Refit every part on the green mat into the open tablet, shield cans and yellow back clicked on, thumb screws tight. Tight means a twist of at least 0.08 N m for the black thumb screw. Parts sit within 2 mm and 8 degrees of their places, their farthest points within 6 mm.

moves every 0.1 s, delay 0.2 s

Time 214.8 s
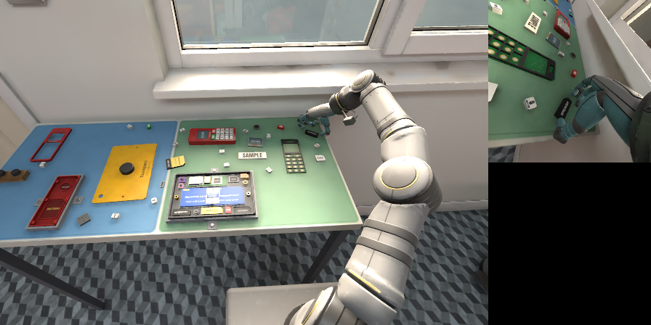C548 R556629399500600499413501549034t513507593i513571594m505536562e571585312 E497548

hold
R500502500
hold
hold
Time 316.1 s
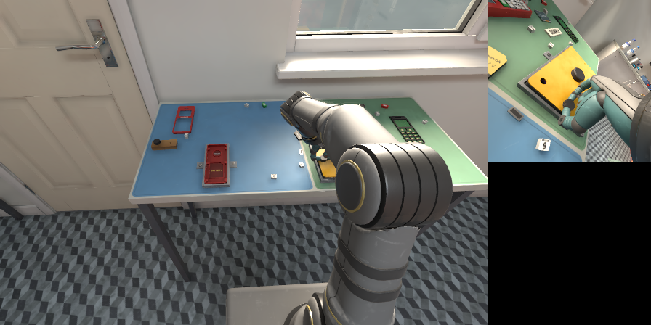C548 R560631366500600500600500496006t514525590i515551591m506537553e542556290 E497548

R500499499500533500500
R500499499500533500500
R500499500499532500500
R500499500499532500500
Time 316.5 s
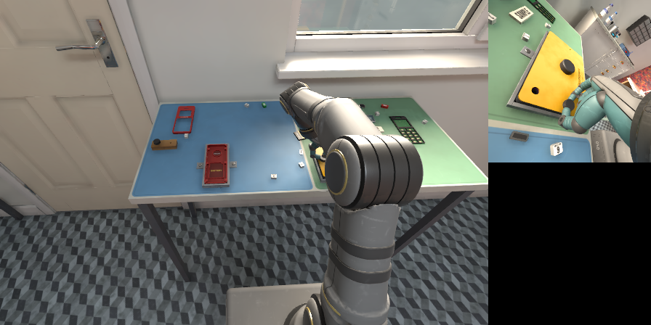C548 R559631366500600500591500459006t513525590i515551591m506537553e541561298 E497548

R500499500500532500500
R500499500500532500500
R500499500500533500500e508516517
R500499499500531500500
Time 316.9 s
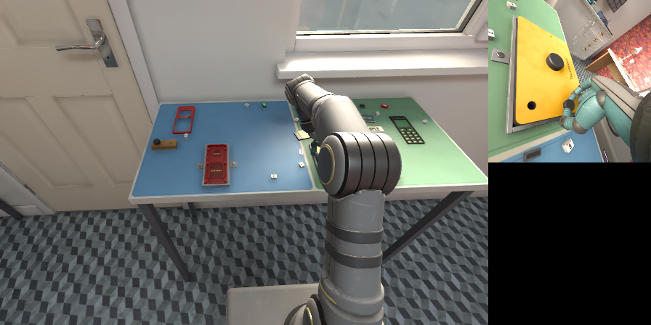C548 R559631366500600500570500428006t512526590i515551591m506537553e542566305 E497548

R500499499500524500500
R500499499500517500500
R500499500500493500500t508515493
hold
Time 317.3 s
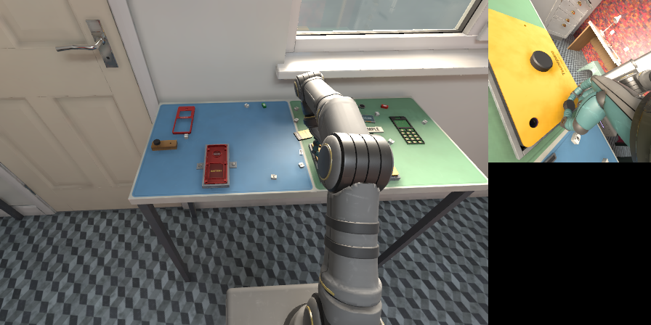C548 R559631366500600500543500410006t510526590i515551591m506537553e544572311 E497548

hold
hold
hold
Rt503508497i501492497
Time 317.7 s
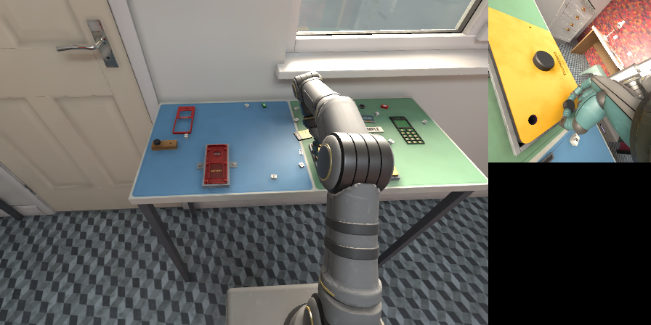C548 R559631366500600500551500414006t511525590i515551591m506537553e543571310 E497548

Rt499500500i500499500
Rt500499500i500501500
Rt500498499i500501499
Rt501498499i500502499
Rt501497500i500502500
Rt500496500i499503500
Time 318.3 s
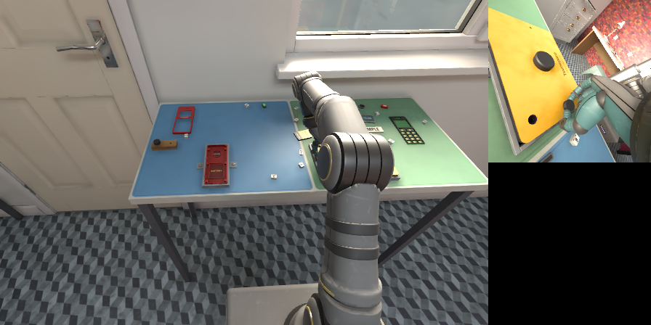C548 R559631366500600500551500414009t510523590i515553592m506537553e543571310 E497548

Rt500498500
Rt501500500i499503500m500499503
Rt502501500i500502500m500499506
Rt503501500m500499506
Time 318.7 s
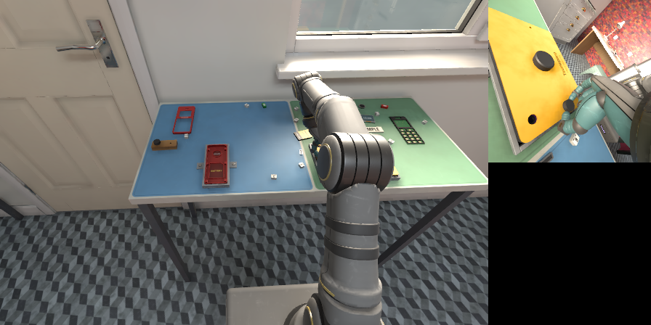C548 R559631366500600500551500414014t511520590i514556592m506537553e543571310 E497548

R501499500m500500505
R501497500m500500504
R500495500
R500493500
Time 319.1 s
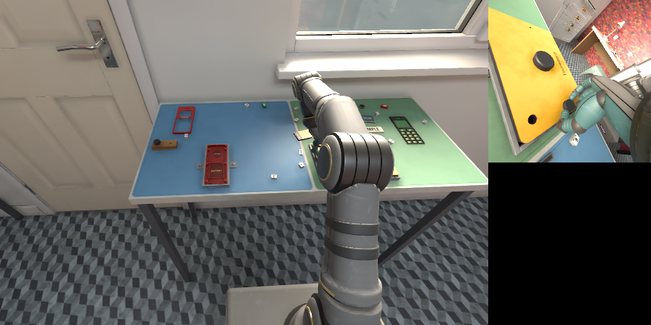C548 R559631366500600500551500414013t514521590i514558592m506536560e543571310 E497548

R500492500
R500490500
R500489500
R500490500
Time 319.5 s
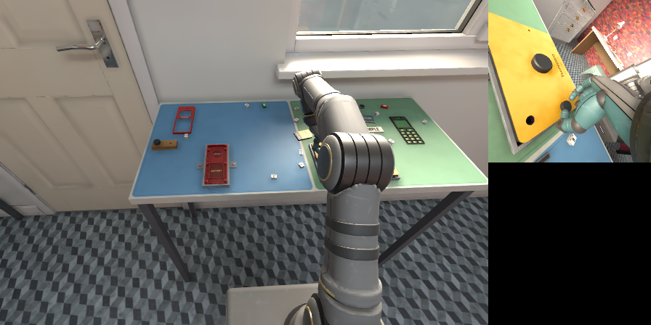C548 R559629366500600500551500414013t514521590i514558592m506536562e543570310 E497548

R501494500
hold
hold
hold
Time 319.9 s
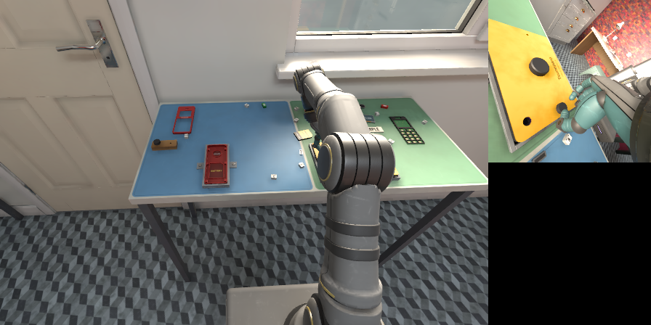C548 R559626366500600500551500414013t514521590i514558592m506536562e543570309 E497548

B501500500
B510499500
B525498500
B539497500
B545496500
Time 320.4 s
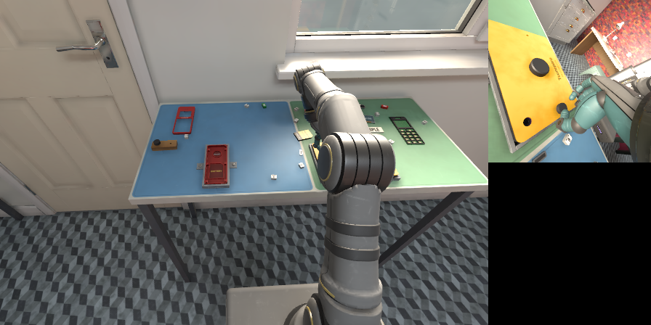C548 R559625366500600500551500414013t514521590i514558592m506536562e543570311 E497548

B540496500
B527498500
hold
hold
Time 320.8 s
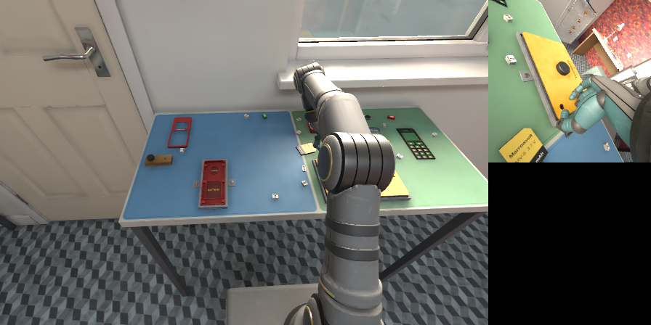C548 R559622368500600500551500414013t514521590i514558592m506536562e544566311 E497548

hold
hold
hold
hold
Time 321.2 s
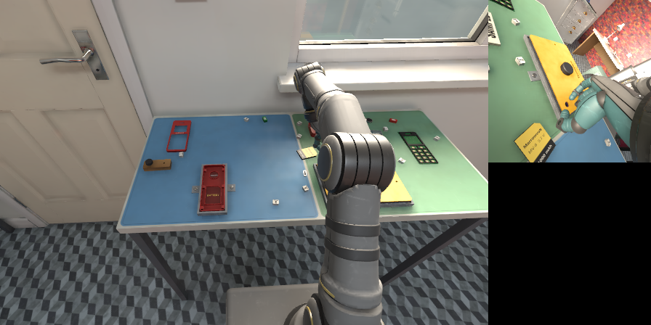C548 R558617362500600500550500414013t514521590i514558592m506536562e541562306 E497548

R496495500500498500500t500499500i499501500
R490492500500494500500
R476490500500487500500i500501500
R463493499500480500500
